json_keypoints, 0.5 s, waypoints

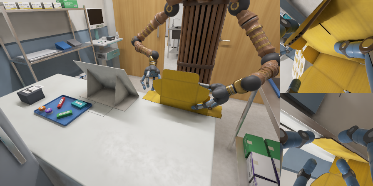R 580 -227 31, 74 20 -64, -9 98 19, 66, tips 0 -43 179, 43 0 179, 0 43 179, -43 0 179. L 649 115 44, 2 -81 -58, -2 58 -81, 110, tips 0 33 179, 82 5 181, 0 -97 179, -78 -6 179. Base. Camera 1441 142 549, -76 -40 -52, -45 89 -4
{"right": {"points": [490.9, -250.8, 108.6, 583.5, -269.3, 22.9, 575.6, -185.2, 39.4], "thumb": [0.0, -42.7, 178.6], "index": [42.8, 0.4, 178.7], "middle": [0.1, 42.9, 178.9], "ring": [-42.7, 0.1, 178.9]}, "left": {"points": [646.4, 212.3, 114.0, 648.3, 152.7, -8.9, 650.4, 76.8, 97.2], "thumb": [0.0, 33.2, 178.7], "index": [81.8, 4.5, 181.3], "middle": [0.2, -96.9, 178.7], "ring": [-77.8, -6.2, 179.1]}, "base": [0.0, 0.0, 0.000]}

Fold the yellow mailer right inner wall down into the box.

{"right": {"points": [530.9, -242.4, 144.9, 623.4, -262.7, 59.5, 616.2, -178.3, 75.1], "thumb": [0.0, -42.7, 178.5], "index": [42.7, 0.3, 178.7], "middle": [0.2, 43.1, 178.8], "ring": [-42.7, 0.0, 178.8]}, "left": {"points": [647.2, 215.3, 103.3, 648.6, 151.5, -20.0, 651.1, 76.7, 97.8], "thumb": [0.0, 42.7, 180.6], "index": [74.8, 4.1, 181.6], "middle": [0.2, -97.1, 178.7], "ring": [-69.3, -9.0, 178.9]}, "base": [-0.1, 0.1, 0.001]}
